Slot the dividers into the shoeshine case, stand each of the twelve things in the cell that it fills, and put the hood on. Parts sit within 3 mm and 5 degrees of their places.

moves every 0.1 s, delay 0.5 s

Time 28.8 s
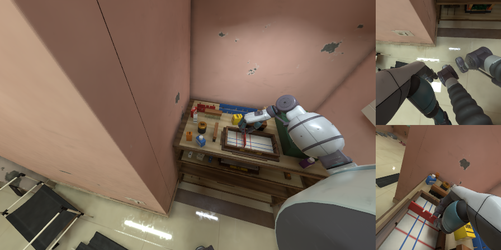C549 R591659374493600501403493524000t522549653i534567654m509567654e645619263 L472702210532563430526423442119t521514652i530370654m506370654e457633119

R499509499
R500513500t503522492i498488495
R500514501499500500500
R500511501498500500500t503517494i498491496m499492496
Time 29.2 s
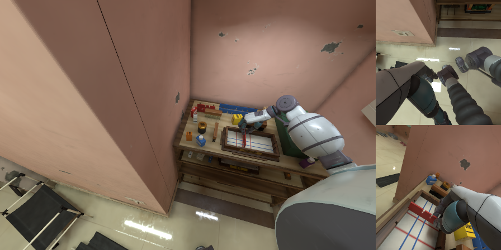C549 R591660374494600502403493524000t522549653i534567654m509567654e645619263 L472702210532563430526423442119t521514652i530370654m506370654e457633119

R500506501t501506498i499497499m500497499
Rt499500500i499501500m500501500
Rt500499500
Ri499501500
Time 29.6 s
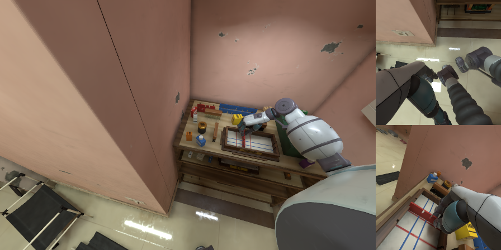C549 R591664373494600504403493523000t522549653i534567654m509567654e644620261 L472702210532563430526423442119t521514652i530370654m506370654e457633119

Rt500499500i500501500m500501500
Rt500498500i500503500m500503500
Rt500496499i500504499m500505499
Ri500504500
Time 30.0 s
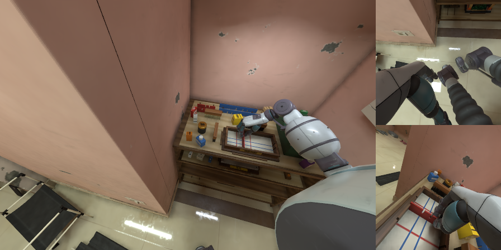C549 R591665374494600502403494524002t522547653i534569655m509569655e643620262 L472702210532563430526423442119t521514652i530370654m506370654e457633119

Rt500498500m500502500
Rt500499501m500501501
Rt500499501
hold
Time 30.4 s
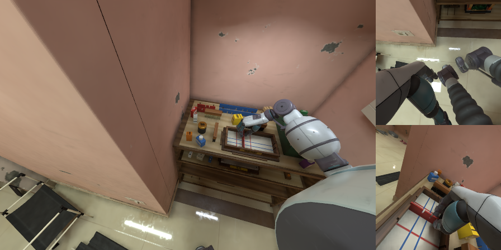C549 R591666374494600502403494524006t522545653i534571654m509572654e643620262 L472702210532563430526423442119t521514652i530370654m506370654e457633119

hold
R500491500
R500481501500501500500t500498500i500501500m500501500
R496468506500504500500i500502500
R491464513500509500500
R482471528500518500500i500501500
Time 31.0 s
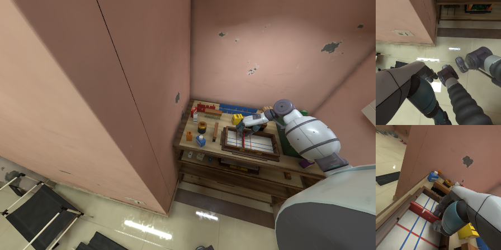C549 R591665374494600502403494524012t522542653i534574655m509574655e643620262 L472702210532563430526423442119t521514652i530370654m506370654e457633119

R474486540499526500500e484509522
R469498548499530499500e476515526
R468503549500531499500e471517527
R468504549500531499500e467517528
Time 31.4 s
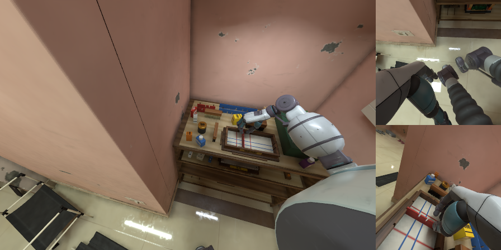C549 R589655376494600503405494529015t521540653i534576655m509575655e645618264 L472702210532564430526423442119t521514652i530370654m506370654e457633119

R468504549501531499500e462519530
R468504549501531499500e456519532
R467504549500531499500
R467503550500532499500
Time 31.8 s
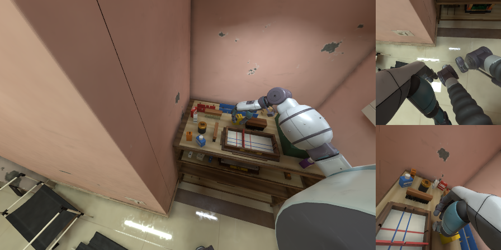C549 R579652393497600502422496562015t521540653i534576655m509575655e637622274 L472702209532563430526423442119t521514652i530370654m506370654e457633119

R468505550500532499500
R468505549500531499500
R468504548500531499500
R468505547500530499500
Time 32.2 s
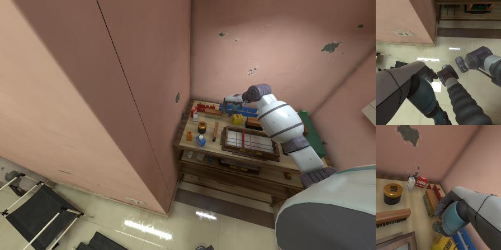C549 R568653410498600501450498587015t521540653i534576655m509575655e625627284 L472702210532564430526423442119t521514652i530370654m506370654e457633119

R470507543500528499500
R480513530501519498500
R489518516501510498500
R498516504
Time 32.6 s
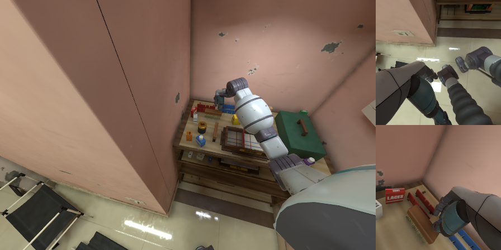C549 R556655430499600500491500600015t521540653i534576655m509575655e603631299 L472702210532564430526423442119t521514652i530370654m506370654e457633119

hold
R500501500
hold
R499501500500500500500
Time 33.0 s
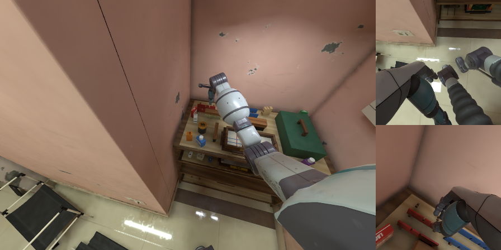C549 R546658444499600499523501597015t521540653i534576655m509575655e581629313 L472702210532563430526423442119t521514652i530370654m506370654e458633119

hold
R500501500
R500508500
R500516500t500502500i500498500m500498500
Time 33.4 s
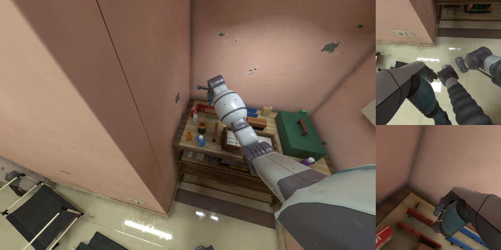C549 R546661445500600500524500597015t521540653i534576655m509575655e578629313 L472702210532564430526423442119t521514652i530370654m506370654e457633119

R500521500t500506500i500495500m500495500
R500519500m500495500
R500511500t500505500i500495500m500495500
R500505499t500505500i500495500m500494500
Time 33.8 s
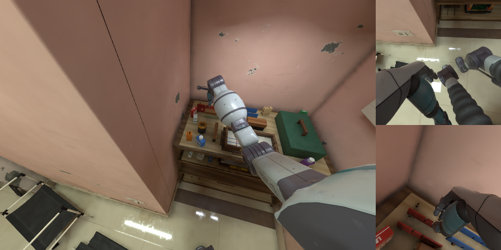C549 R546661445500600500525500597015t521540653i534576655m509575655e578629313 L472702210532563430526423442119t521514652i530370654m506370654e457633119

Rt500505500i500495500m500494500
Rt500501500m499499500
Rt501510496i499497498m499496497
Rt502519492i498493496m499492495
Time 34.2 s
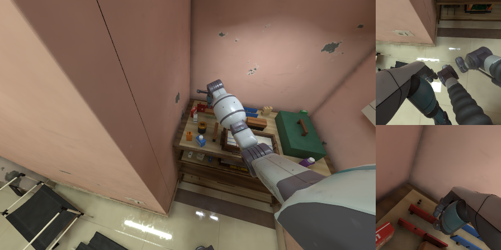C549 R546669445500600499524501597004t522546653i534571655m509570655e577631312 L472702210532563430526423442119t521514652i530370654m506370654e457633119

Rt503525489i497490495m499489493
Rt503523491m499489494
hold
hold
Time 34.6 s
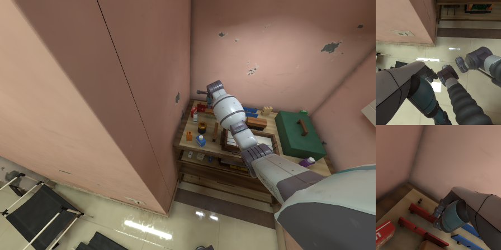C549 R546669445500600500524500597001t522547654i534567655m509568655e578631312 L472702210532563430526423442119t521514652i530370654m506370654e457633119

R500490500t502522491
R500478500
R501462499500502500500
R504455494500504500500
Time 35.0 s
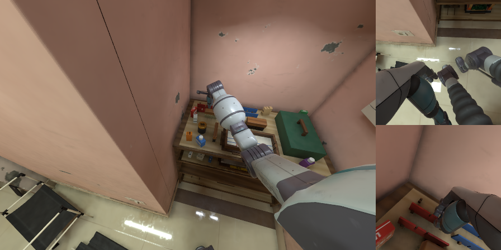C549 R546669445500600500524500597000t522549652i533568654m510568654e578631311 L472702210532563430526423442119t521514652i530370654m506370654e457633119

R512458481499510501500
R521469468498516502500
R528485457497522502500
R530495453497524502500
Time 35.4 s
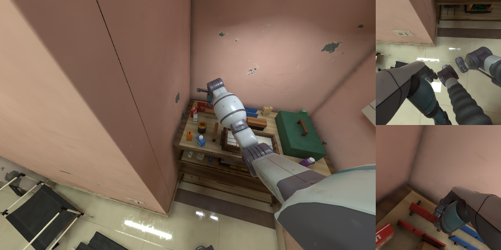C549 R546661445500600500525500597000t522549652i533568654m510567654e578630313 L472702210532563430526423442119t521514652i530370654m506370654e457633119

R531502451497525502500e509519473
R531503451497526502500
R532503450497526502500
R531503450497525502500
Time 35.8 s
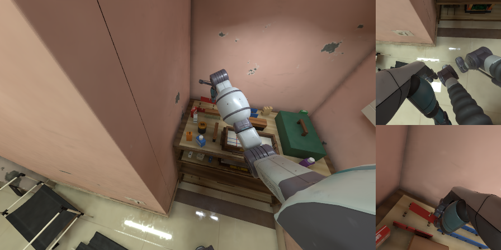C549 R551649436498600499540502592000t522549652i533568654m510567654e580631311 L472702210532563430526423442119t521514652i530370654m506370654e457633119

R532503450497525502500
R531503452497525502500e502513474
R526503459498522502500
R521501467498518501500e488511482
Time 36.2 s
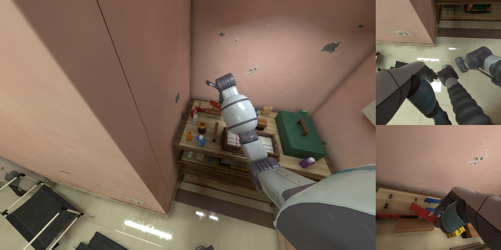C549 R563648417493600498568506573000t522549652i533568654m510567654e583638300 L472702209532563430526423442119t521514652i530370654m506370654e457633119

R518502471498515501500e461516483
R520502468499517501500e436518482
R525503459499521501500e425516480
R529502452499524502500e430510481
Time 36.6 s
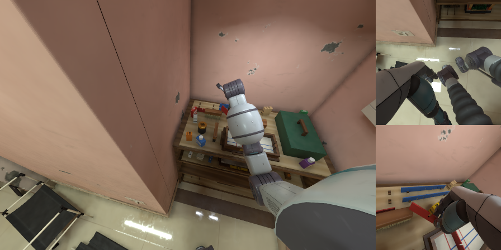C549 R576649396488599500590510543000t522549652i533568654m510567654e584646286 L472702210532564430526423442119t521514652i530370654m506370654e457633119

R531503448499525502500e440505484
R531504449499525501500e451502486
R530506451499525501500e460500489
R523509462499520501500
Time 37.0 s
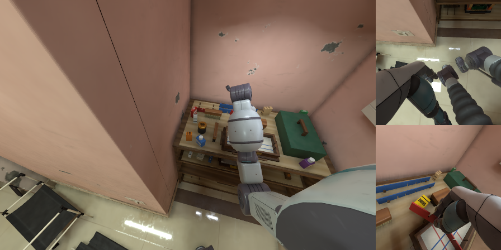C549 R585649383485599503597514521000t522549652i533568654m510567654e563653278 L472702210532563430526423442119t521514652i530370654m506370654e457633119

R514516477499512500500e497504485
R507517490499505499500e508506485
Re508504491
hold
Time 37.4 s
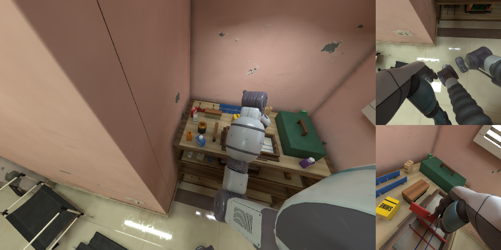C549 R595650366483598508598517492000t522549652i533568654m510567654e546654273 L472702210532563430526423442119t521514652i530370654m506370654e457633119

R499500500
hold
hold
hold
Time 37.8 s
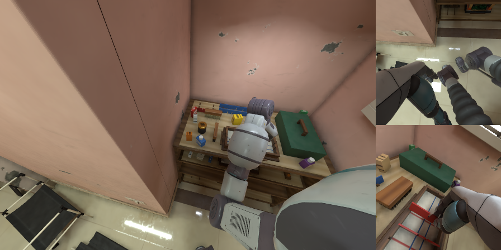C549 R600656357484598510596518477000t522549652i533568654m510567654e542655268 L472702210532563430526423442119t521514652i530370654m506370654e457633119

R501502501e505501498
R502504502500500499500e509502496
R502505501e509503495
R501504500e507503495
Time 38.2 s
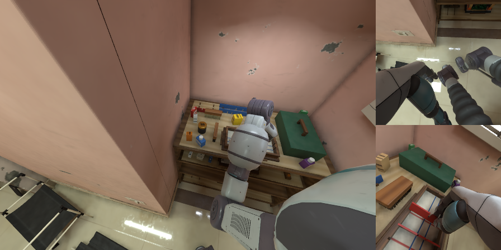C549 R600656357484598510596518477000t522549652i533568654m510567654e542656267 L472702210532563430526423442119t521514652i530370654m506370654e457633119

R500503500e505502496
R500502500e504501497
R501502500500499500500e503501497
R502501499e504501497
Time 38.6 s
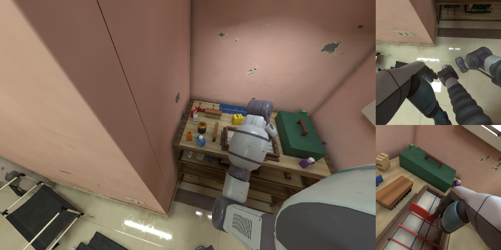C549 R601657358485598510596517477000t522549652i533568654m510567654e544656267 L472702210532563430526423442119t521514652i530370654m506370654e457633119

R502500499500500497500e504502496
R500500499499500494500
R497501500499500492500
R494501500499500491500
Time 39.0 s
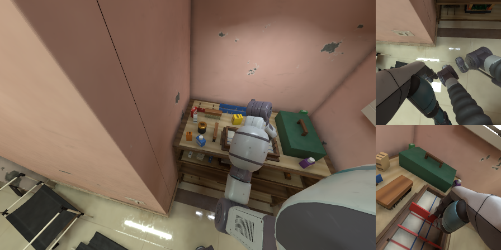C549 R601658357485598510596517477000t522549652i533568654m510567654e547657265 L472702210532563430526423442119t521514652i530370654m506370654e457633119

R494502500498500493500
R496502500498500496500
R499501500
hold
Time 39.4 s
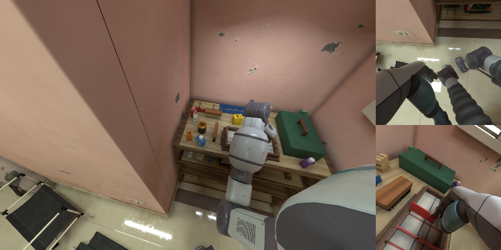C549 R601658357490599509597512478000t522549652i533568654m510567654e548657264 L472702209532563430526423442119t521514652i530370654m506370654e457633119

hold
R499500500498499500500t501522491i499490496m498488494
R499501501497498500500
hold
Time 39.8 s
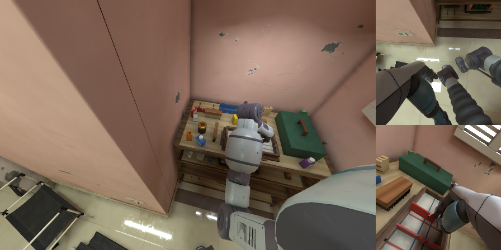C549 R600659357498600507597503477000t522549652i533568654m510567654e548658261 L472702210532563430526423442119t521514652i530370654m506370654e457633119

R500501501498500500500
R500501500498501500500
R501501500498502500500
R501500500499503500500e494498504
R501500500499503499500e492498504
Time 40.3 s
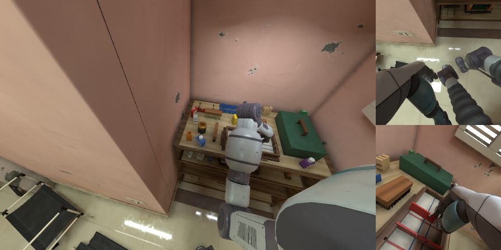C549 R600659357498600505598503478000t521549652i534568654m509567654e549658262 L472702210532563430526423442119t521514652i530370654m506370654e457633119

R499500501498501497500
R497501501497499495500
R496502501497498495500
R497503501497498496500
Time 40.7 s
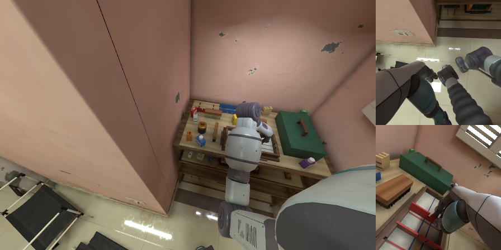C549 R600659357498600502597502478000t521549652i534567654m509567654e549657263 L472702210532563430526423442119t521514652i530370654m506370654e457633119

hold
hold
R500500500500500500500
hold
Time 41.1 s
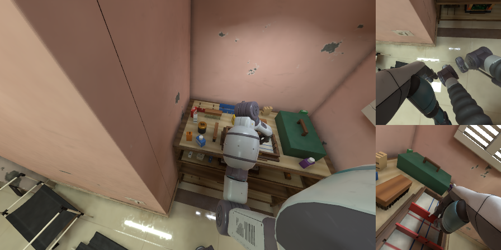C549 R599659357503600499597497476000t521549652i534567654m509567654e548657264 L472702210532563430526423442119t521514652i530370654m506370654e457633119

hold
R500502501499500500500
R500504501498500501500
R500509501
R500512500
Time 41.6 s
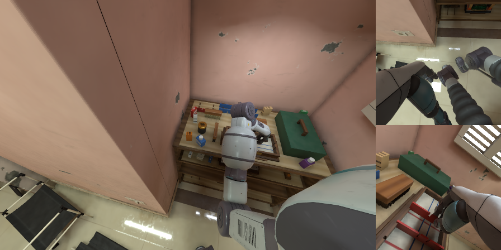C549 R599660358506600497597494477000t521549652i534568654m509567654e548657264 L472702210532563430526423442119t521514652i530370654m506370654e457633119

R500513499
R500510499502500499500t501516494i498493497m499491496e505503491
R500506499t500506498i499498499m500497499e507503492
R500503499t500499500i500501500m500501500
hold
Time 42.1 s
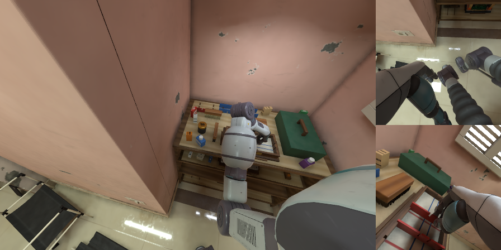C549 R599663358505600496597494477000t521549652i534568654m509567654e548657263 L472702210532563430526423442119t521514652i530370654m506370654e457633119

Rt500499500
Ri500501500m500501500
Rt500498500i500503500m500503500
Rt500496500i500504500m500504500
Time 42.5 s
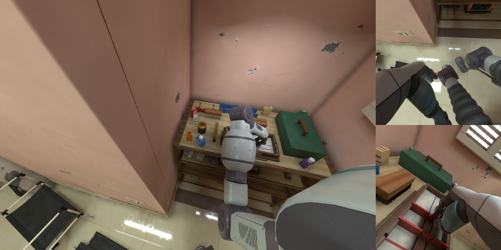C549 R599666358506600497597494477000t521548653i533568654m509568654e549658261 L472702210532563430526423442119t521514652i530370654m506370654e457633119

hold
Rm500502500
hold
Rt500499500m500501500
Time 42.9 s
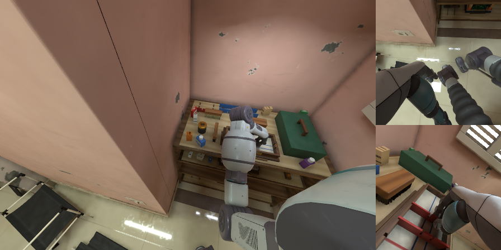C549 R599666358506600497597494477003t521546653i534570654m509570654e549658261 L472702210532563430526423442119t521514652i530370654m506370654e457633119

Ri500501500
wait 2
R500491500
R499481502500499500500t500498500i500501500m500502500
R494470508500496500500e495495515
R487468515500491501500e490494519
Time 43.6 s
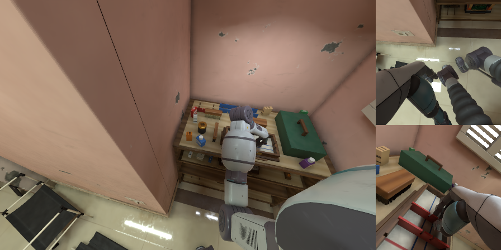C549 R599666358506600497597494477011t521542653i534574654m509574654e549658261 L472702210532563430526423442119t521514652i530370654m506370654e457633119

R476477527500485501500
R468490537500479501500
R464498543500476501500
R464499544501475501500
R463500544501475501500e502496512
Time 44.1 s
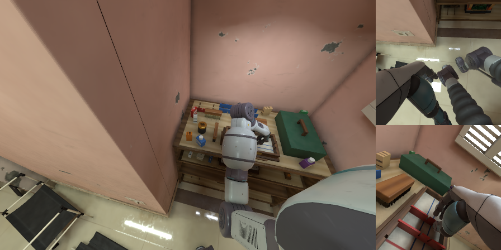C549 R598660359506600497598494479014t521541653i534575654m509575654e549657264 L472702210532564430526423442119t521514652i530370654m506370654e457633119

R463500544501475501500
R463500543501475502500
R463499544501475502500
R463499544501475502500
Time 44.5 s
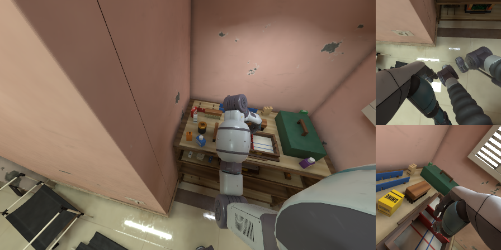C549 R587653372505600498600495505015t521540653i534575654m509576654e546655271 L472702210532563430526423442119t521514652i530370654m506370654e457633119

R463499544500475502500e508492521
R463500544500475502500e527491525
R463499545501475502500e545487530
R463500544501475502500e550483532
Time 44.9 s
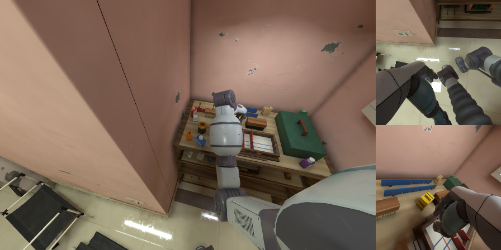C549 R573653389504600500592496538015t521540653i534575654m509576654e547653277 L472702210532563430526423442119t521514652i530370654m506370654e457633119

R464499543500475503500e533481532
R463500543500475503500e513481531
R463501543500475503500
R468506538500478502500
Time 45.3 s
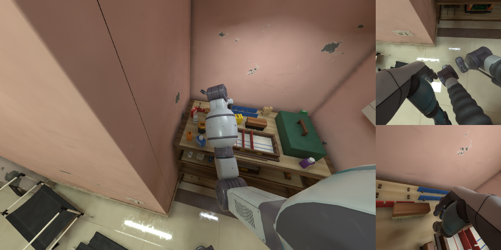C549 R558652407503600500574498567015t521540653i534575654m509576654e551649286 L472702210532563430526423442119t521514652i530370654m506370654e458633119

R475514530500483502500
R485521518501490502500
R494523507
R499516500
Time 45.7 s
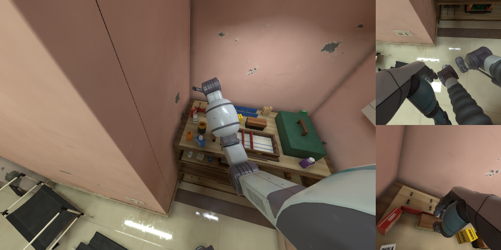C549 R543652424502600500548500588015t521540653i534575654m509576654e563642299 L472702210532563430526423442119t521514652i530370654m506370654e457633119

R500507499
hold
hold
hold
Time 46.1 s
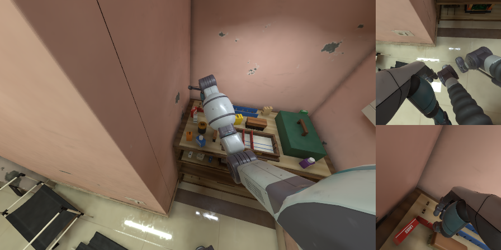C549 R533657436501600499525501597015t521540653i534575654m509576654e562636307 L472702209532563430526423442119t521514652i530370654m506370654e457633119

hold
R499493500
R497488501
R494495502
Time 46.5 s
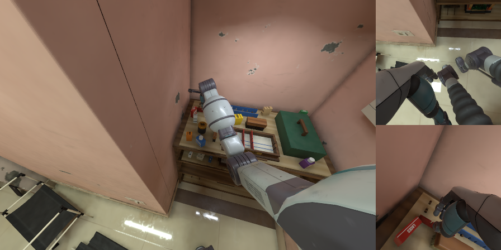C549 R533661437500600500525500597015t521540653i534575654m509576654e562637306 L472702210532564430526423442119t521514652i530370654m506370654e457633119

R493509501
R495512500
hold
hold
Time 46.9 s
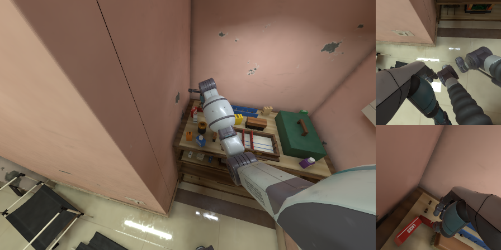C549 R532659437500600500525500597015t521540653i534575654m509576654e562637306 L472702210532563430526423442119t521514652i530370654m506370654e457633119

hold
hold
R500509501
R501517501t500501500i500499500m500498500
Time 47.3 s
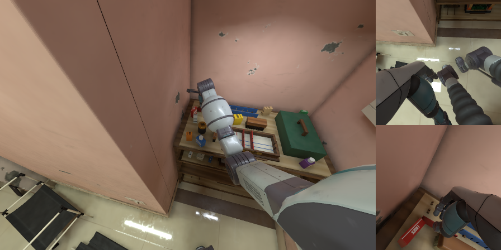C549 R530661437500600500525500597015t521540653i534575654m509576654e561637306 L472702209532563430526423442119t521514652i530370654m506370654e457633119

R501522500t500504500i500496500m500495500
R500518500
R500511499i500496500m500495500
Rt500503500i500496500m500495500
R500500500500500500500t500503500i500496500m500495500
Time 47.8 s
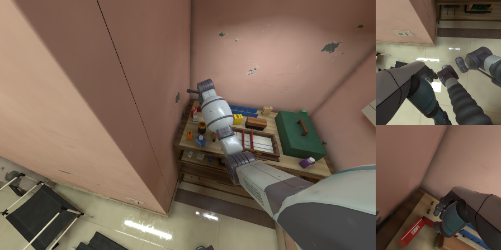C549 R530663437500600500525500597015t521540653i534575654m509576654e561637306 L472702210532564430526423442119t521514652i530370654m506370654e457633119

Rt500503500i500496500m500495500
Rt500499500i500496500m500500499
Rt500504499i499499500m500498499
R500500500t502514496i498496498m499494497
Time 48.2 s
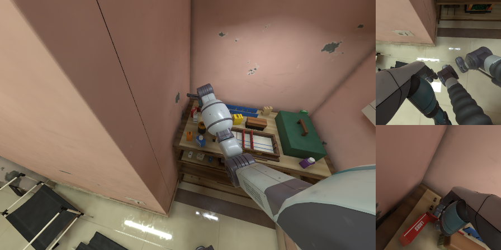C549 R530669437500600500525500597005t521545653i534570654m509569655e561639304 L472702210532563430526423442119t521514652i530370654m506370654e457633119

Rt503523492i498492496m499490495
Rt503523491i498490495m499489494
Ri498489496m499487494
hold
